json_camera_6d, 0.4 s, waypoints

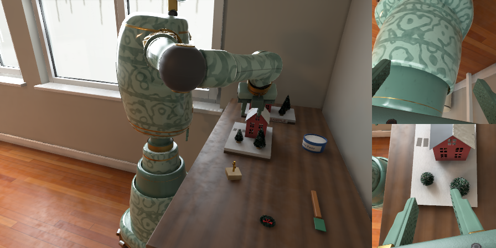R 224 -43 823, 6 55 83, 99 5 -10, 43. L -56 91 1479, -7 98 -18, 100 6 -7, 110. Base. Camera 1323, 1 -91 -41
{"right": {"position": [0.224, -0.043, 0.823], "rotation": [0.091, -0.835, 0.542, 0.994, 0.045, -0.097], "gripper": 0.043}, "left": {"position": [-0.056, 0.091, 1.479], "rotation": [0.061, 0.187, 0.980, 0.996, 0.058, -0.073], "gripper": 0.110}, "base": [0.000, 0.000, 0.000]}

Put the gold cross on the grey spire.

{"right": {"position": [0.175, 0.057, 0.758], "rotation": [-0.009, -0.811, 0.586, 1.000, 0.004, 0.021], "gripper": 0.038}, "left": {"position": [-0.056, 0.091, 1.479], "rotation": [0.061, 0.187, 0.980, 0.996, 0.058, -0.073], "gripper": 0.110}, "base": [0.000, 0.000, 0.000]}
